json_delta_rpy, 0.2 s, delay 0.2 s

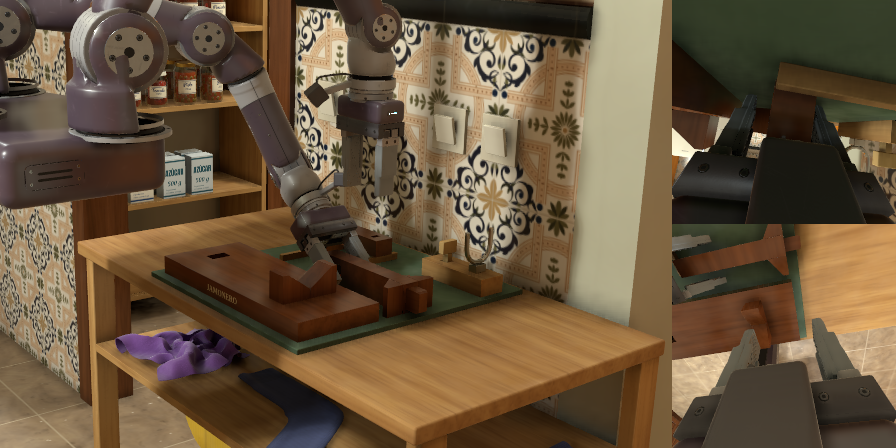R 408 -281 1100, 0 0 -100, -3 -100 0, 61. L 489 -154 909, -2 -77 -64, 100 -3 -1, 60. Base. Camera -573 -1383 1445, 62 74 -27, 77 -64 3

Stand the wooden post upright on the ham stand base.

{"left": {"grip": 0.23}}
